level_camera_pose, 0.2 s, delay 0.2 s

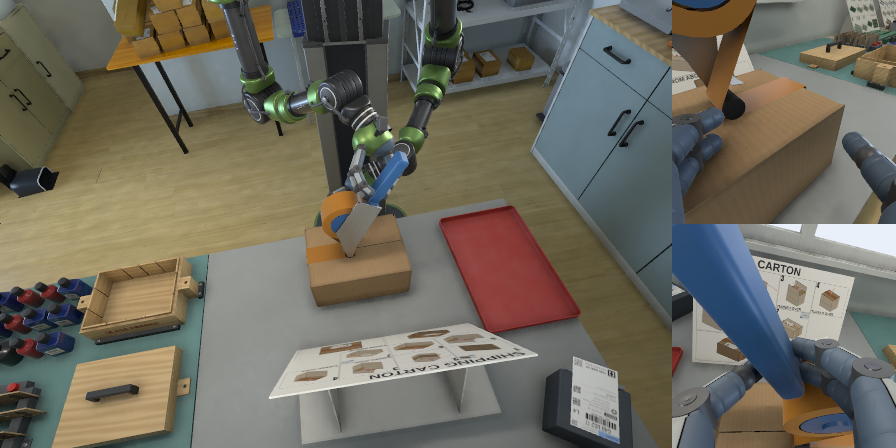R 27 521 476, -3 40 -92, -95 -30 -10, 16, tips 0 -18 145, 12 13 145, -12 18 145. L -62 705 559, -53 24 -81, -82 12 57, 97, tips 0 57 146, 12 -56 147, -12 -58 146. Base. Camera 1611, -8 79 61, 99 11 0
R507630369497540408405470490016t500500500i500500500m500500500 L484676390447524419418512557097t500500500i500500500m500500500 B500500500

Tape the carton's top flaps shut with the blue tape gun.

R524631371498540408405471489001t500532483i500480491m500471487 L485678390447526419418508556095t500501500m500504501
